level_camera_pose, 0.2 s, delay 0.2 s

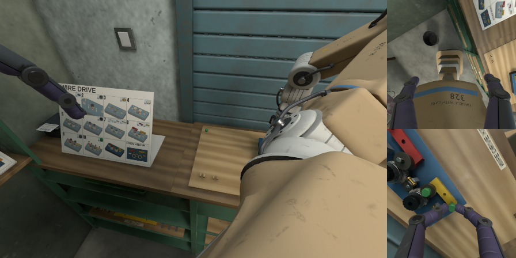R 299 454 419, 0 100 0, -81 0 -59, 11, tips 0 -13 146, 0 14 146. L -189 105 102, 0 100 0, 58 0 81, 126, tips 0 75 146, 0 -74 147. Base. Head -54 40. Camera 543, 0 65 76, 100 0 0
R575614355500600500419500441011t500500500i500500500 L453526276500600500558500581126t500500500i500500500 B500500500 E500500

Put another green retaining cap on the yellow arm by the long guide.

R575615355500600500420500440000t500508496i500488495
